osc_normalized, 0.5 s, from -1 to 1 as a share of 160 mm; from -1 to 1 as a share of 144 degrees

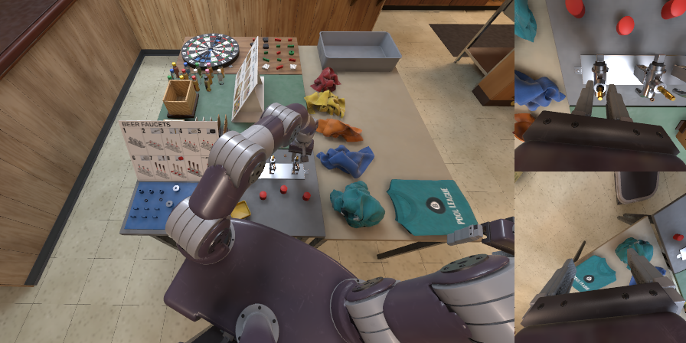R 323 -434 359, 0 0 -100, 0 100 0, 94. L 554 84 123, 1 0 -100, -24 97 0, 26. Base. Head 25 60. Camera 4 26 918, 45 21 -87, 42 -91 0

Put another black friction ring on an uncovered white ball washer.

[-0.002, -0.002, 0.000, 0.000, 0.000, 0.000, -1.00, -0.269, 0.248, 0.270, 0.000, 0.003, 0.007, 0.26, 0.000, 0.000, 0.000, 0.000, 0.000]
